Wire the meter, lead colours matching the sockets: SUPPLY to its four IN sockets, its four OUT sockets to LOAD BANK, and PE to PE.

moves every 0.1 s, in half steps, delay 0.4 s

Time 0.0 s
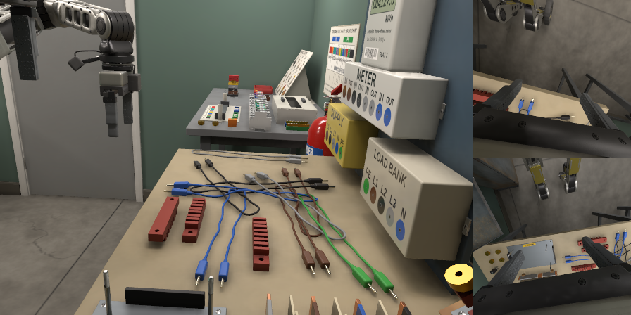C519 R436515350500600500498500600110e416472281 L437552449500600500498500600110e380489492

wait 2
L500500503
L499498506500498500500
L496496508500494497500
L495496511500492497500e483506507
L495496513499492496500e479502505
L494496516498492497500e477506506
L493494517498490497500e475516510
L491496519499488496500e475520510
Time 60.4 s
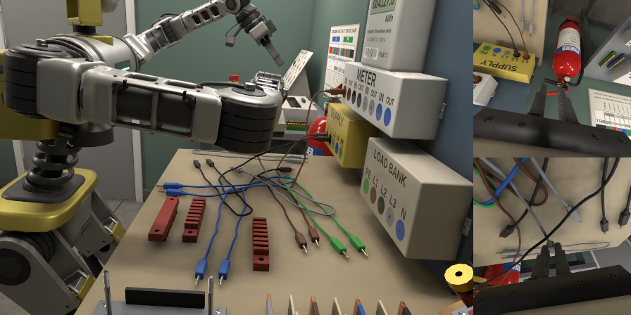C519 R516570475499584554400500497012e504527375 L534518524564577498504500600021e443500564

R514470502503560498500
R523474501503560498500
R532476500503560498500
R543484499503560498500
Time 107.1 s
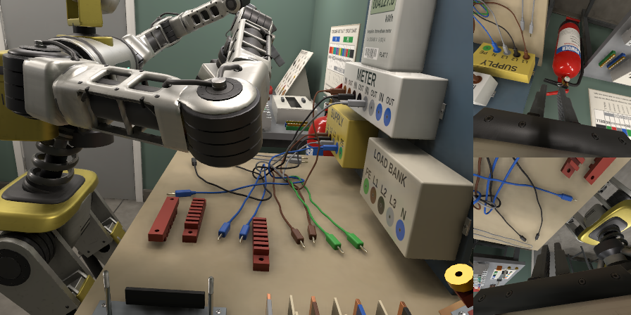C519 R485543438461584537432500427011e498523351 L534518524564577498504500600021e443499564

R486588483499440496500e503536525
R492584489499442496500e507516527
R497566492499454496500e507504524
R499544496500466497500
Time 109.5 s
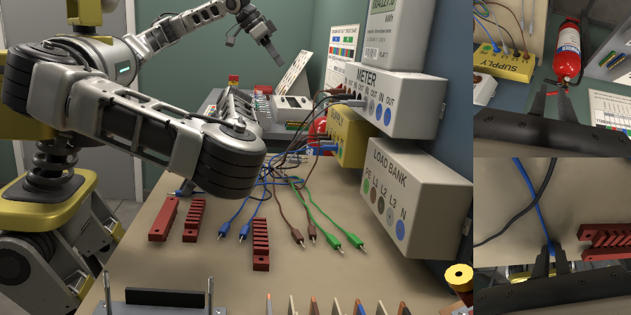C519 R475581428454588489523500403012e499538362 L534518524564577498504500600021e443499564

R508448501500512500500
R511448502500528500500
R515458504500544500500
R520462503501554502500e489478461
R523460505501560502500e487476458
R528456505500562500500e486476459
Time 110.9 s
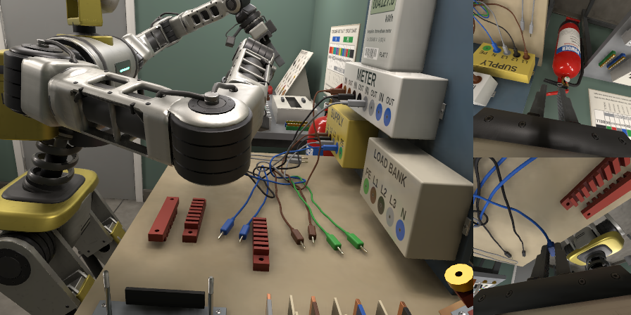C519 R486557429461588528443500418012e494525345 L534518524564577498504500600021e443499564

R536452499501562502500
R535452497500562500500
R533454499500562500500e491456494
R532464497500562500500
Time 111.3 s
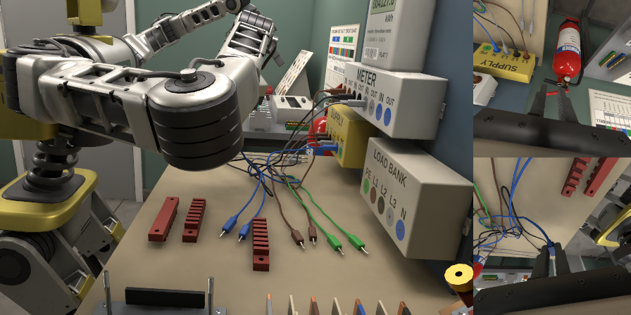C519 R495545430480588544409501458012e491519339 L534518524564577498504500600021e443499564

R527472493500562500500
R529474489502562499500
R534472483500562500500
R542472470500562500500
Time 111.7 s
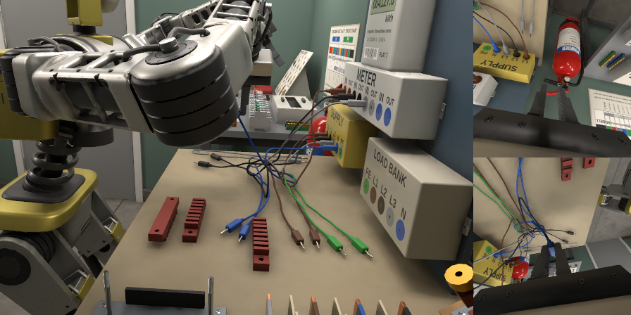C519 R503535430502587549400500503012e488511336 L534518524564577498504500600021e443499564

R552474459500562500500
R552484449500564500500e486478490
R551494447500564500500e487480492
R547498452502562499500
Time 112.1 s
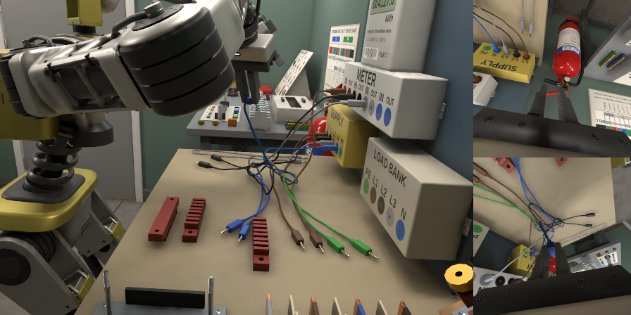C519 R508529428522587544410501543012e487504336 L534518524564577498504500600021e443499564

R548500456500560500500
R564502459499556498500
R581506462499550498500
R591510470500544500500
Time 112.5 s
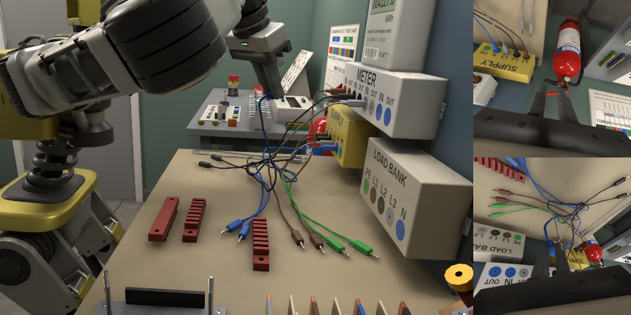C519 R520525417541587527444500583012e484500335 L534518524564577498504500600021e443499564

R591510480500540500500
R575510488499526498500e521498529
R554512496499510498500e513500518
R529508499
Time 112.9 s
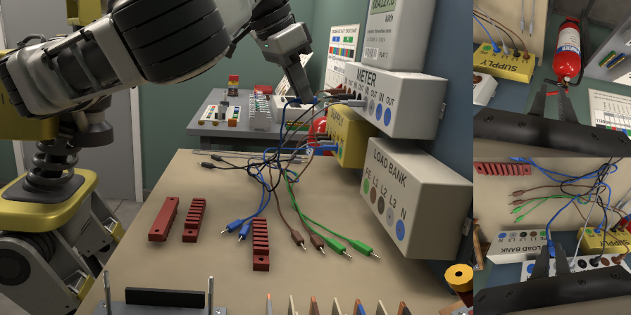C519 R534525408549587508483500599012e486498338 L534518524564577498504500600021e443499564

hold
hold
hold
hold
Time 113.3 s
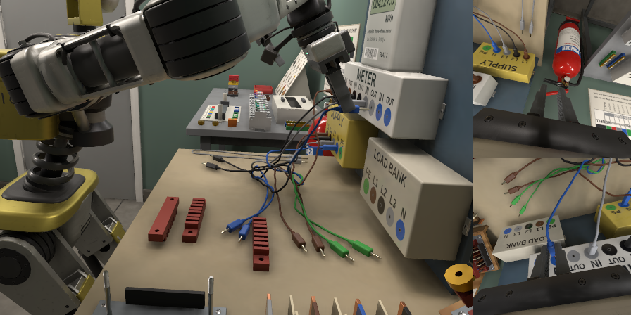C519 R551528405550587498504500600012e491498344 L534518524564577498504500600021e443499564

hold
hold
hold
hold
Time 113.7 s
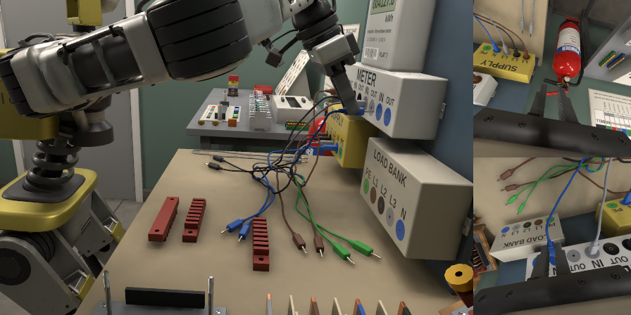C519 R552528405550587498503500600012e491498345 L534518524564577498504500600021e443499564

hold
hold
hold
hold
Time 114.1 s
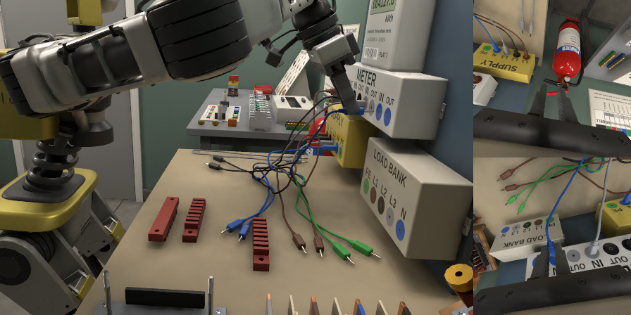C519 R552528405550587498503500600012e491498344 L534518524564577498504500600021e443499564

hold
R504498499500500503500
R509498499501500504500
R512498499
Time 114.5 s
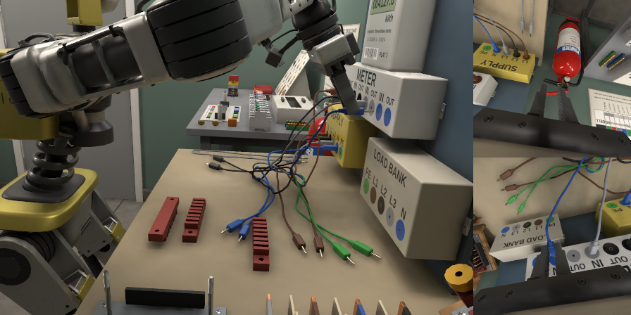C519 R552528405550587498503500600012e491498344 L534518524564577498504500600021e443499564

R516500498
R523500498
R530500498
R533498499
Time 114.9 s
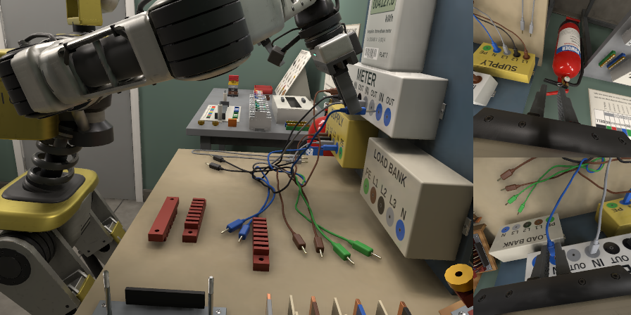C519 R553528405548588498503500600012e492498345 L534518524564577498504500600021e443499564

R536498499
R529500499
R528500498
hold
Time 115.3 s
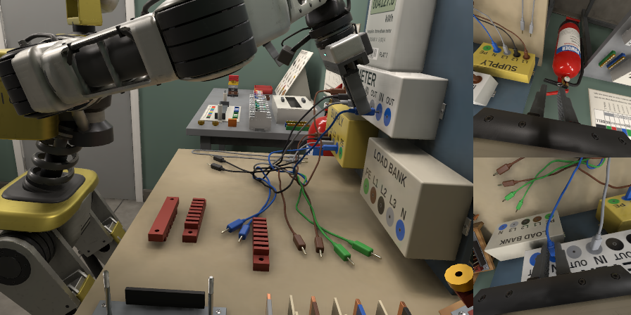C519 R556528405548588498503500600012e493499347 L534518524564577498504500600021e443499564

hold
R513500498
R502500499
R499500498
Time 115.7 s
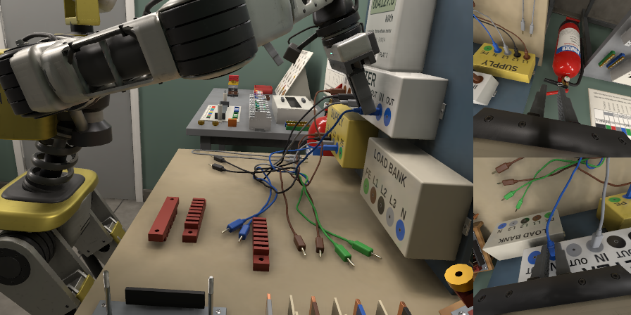C519 R558528405545589498503501600012e494499349 L533518524564577498504500600021e442499564

hold
hold
R500498500500502500510
R500498500500502500509
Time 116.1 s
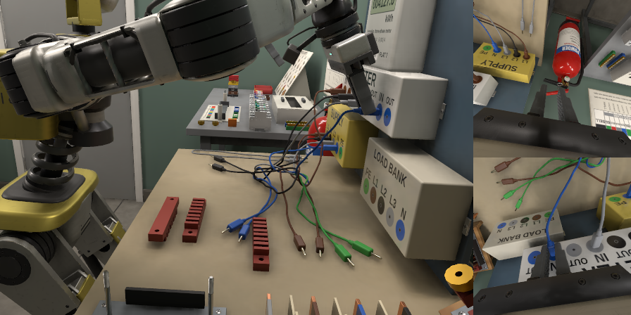C519 R558528405547588498503500600012e494499348 L534518524564577498504500600021e443499564

hold
hold
R496498501
R483486500
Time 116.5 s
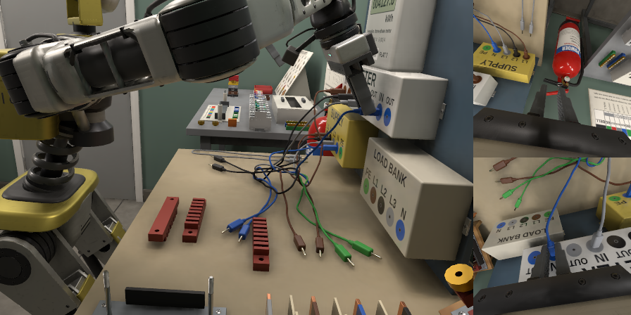C519 R558528405548588498504500600012e493499348 L534518524564577498504500600021e443499564

R468472500
R453470496500508503500e486476490
R443480492500518507500
R424496483501534512500
